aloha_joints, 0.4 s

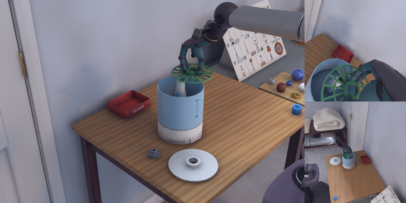R joints 2 0 5 95 -2 48 4, 525 35 256, 0 0 -100, 100 0 0, 35, tips 15 21 124, 24 71 126, 6 71 125, -10 42 56, -22 42 51. Torso joints 487. Base. Camera -273 967 867, 63 -59 -52, -69 -72 -2
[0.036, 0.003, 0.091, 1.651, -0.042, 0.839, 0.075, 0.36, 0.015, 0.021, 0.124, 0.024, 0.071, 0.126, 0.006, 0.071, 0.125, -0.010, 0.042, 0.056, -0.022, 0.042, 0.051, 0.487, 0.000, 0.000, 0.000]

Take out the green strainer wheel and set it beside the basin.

[0.130, -0.181, -0.084, 1.887, 0.163, 0.806, -0.289, 0.21, 0.017, 0.038, 0.121, 0.023, 0.061, 0.124, 0.006, 0.065, 0.123, -0.010, 0.042, 0.056, -0.021, 0.041, 0.052, 0.487, 0.000, 0.000, 0.000]
